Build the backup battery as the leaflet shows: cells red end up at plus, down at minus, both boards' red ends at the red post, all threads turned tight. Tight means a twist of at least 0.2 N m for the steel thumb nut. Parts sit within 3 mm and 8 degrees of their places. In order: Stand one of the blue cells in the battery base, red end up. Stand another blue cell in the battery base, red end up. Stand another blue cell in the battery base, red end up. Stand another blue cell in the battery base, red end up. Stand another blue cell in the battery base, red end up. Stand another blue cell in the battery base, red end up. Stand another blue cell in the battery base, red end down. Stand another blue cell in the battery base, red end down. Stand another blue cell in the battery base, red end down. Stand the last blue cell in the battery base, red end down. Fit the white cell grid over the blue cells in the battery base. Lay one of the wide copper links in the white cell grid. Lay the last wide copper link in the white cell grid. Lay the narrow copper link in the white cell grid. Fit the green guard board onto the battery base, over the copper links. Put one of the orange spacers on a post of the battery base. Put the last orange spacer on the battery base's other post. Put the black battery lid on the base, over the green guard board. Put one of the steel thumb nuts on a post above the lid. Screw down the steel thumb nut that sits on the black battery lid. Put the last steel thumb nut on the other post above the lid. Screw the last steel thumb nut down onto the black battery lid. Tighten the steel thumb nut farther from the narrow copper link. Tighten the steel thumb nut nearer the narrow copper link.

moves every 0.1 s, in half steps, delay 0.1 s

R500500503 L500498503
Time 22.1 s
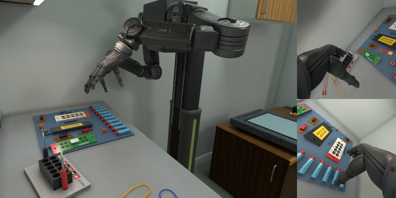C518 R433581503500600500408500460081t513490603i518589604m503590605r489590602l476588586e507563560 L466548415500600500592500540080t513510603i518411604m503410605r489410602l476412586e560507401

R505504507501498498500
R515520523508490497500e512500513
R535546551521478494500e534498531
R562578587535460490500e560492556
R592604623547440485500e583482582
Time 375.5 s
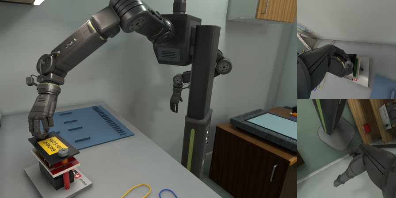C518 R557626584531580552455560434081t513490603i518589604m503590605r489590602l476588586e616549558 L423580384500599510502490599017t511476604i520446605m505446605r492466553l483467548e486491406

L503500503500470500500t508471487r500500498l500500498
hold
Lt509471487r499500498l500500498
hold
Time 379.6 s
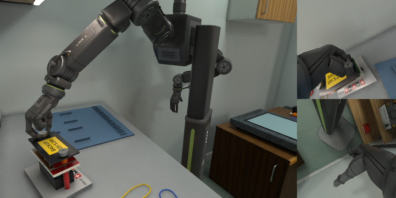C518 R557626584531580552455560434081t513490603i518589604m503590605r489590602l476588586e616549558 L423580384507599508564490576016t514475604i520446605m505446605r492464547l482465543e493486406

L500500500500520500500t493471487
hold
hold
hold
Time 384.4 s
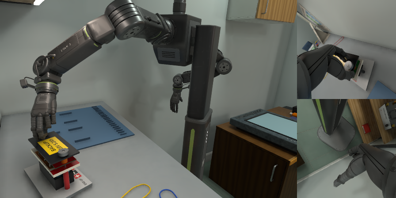C518 R557626583531580552455560434081t513490603i518589604m503590605r489590602l476588586e616549558 L423579384500600500480500598038t512486604i520436605m505436606r492466556l482467550e483496407

L501502498519500506500t500496500i500505500m500505500
L503502497519500506500i500505500m500505500
L503500500513500503500t500496500i500505500m500506500
Lt500496500i500505500m500505500
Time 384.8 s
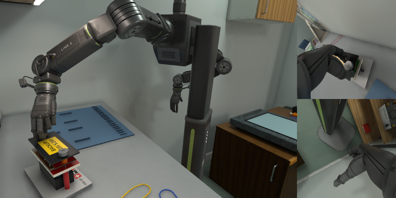C518 R557626583531580552455560434081t513490603i518589604m503590605r489590602l476588586e616549558 L423580384498600507479493598031t513483604i520440605m505440605r492466556l482467550e484495406

Li500505500m500505500
Lt500496500i500506500m500505500
Lt500496500i500506500m500505500
Lt500496500i500502500m500505500
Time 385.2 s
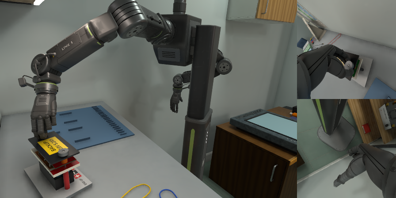C518 R557626583531580552455560434081t513490603i518589604m503590605r489590602l476588586e616549558 L423580384498599510480490597022t513480604i520445606m505446606r492466556l482467550e485495406

L499502504500502500500t500495499i499504499m500503499
L499502504500514500500t501483495i498509497m500507496r500500498l500500498
L499502504500528500500t503473490i498514495m500512493
L499502504501538498500t503472489i498515494m500513493r500500497l501500498e518496494
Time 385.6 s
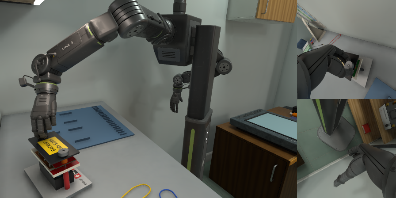C518 R557626583531580552455560434081t513490603i518589604m503590605r489590602l476588586e616549558 L423580384498599510483490598018t513478604i520446606m505448605r492466555l482467549e485495406

L497502503501542498500t503472489i498517494m499514494l501499498
L497502503500544500500r500500498
L496502505500542500500t500472488m499512495r500500498l500500498
L497502503500532500500m501510495r500500498l500500498
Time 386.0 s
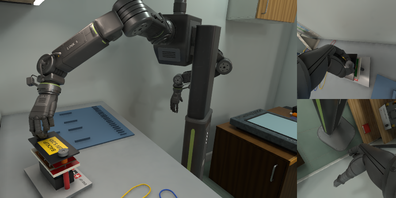C518 R557626583531580552455560434081t513490603i518589604m503590605r489590602l476588586e616549558 L423580384500599510505490599015t516477604i521447605m503451605r492466552l483466547e488494405

hold
Lt498473488m501511494r499500498l500500498
hold
Lt496472488r500500498l500499498
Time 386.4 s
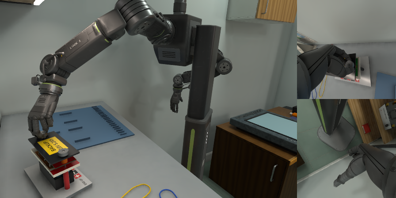C518 R557626583531580552455560434081t513490603i518589604m503590605r489590602l476588586e616549558 L423580384502599510515490598015t517476604i522447605m504451605r492466549l482466544e490493405

hold
L497500503500508500500
L497500503500520500500t495472488r500499499
L496500505500524500500
L496500505500520500500
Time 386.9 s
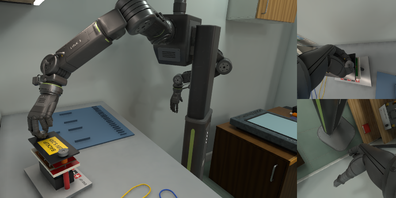C518 R557626583531580552455560434081t513490603i518589604m503590605r489590602l476588586e616549558 L423580384502600510520490597015t517476604i522447605m503451604r492466548l482465543e490492405

hold
Lt493473488i496516494r499499499
hold
hold
Lt495486496i498509498m501506498
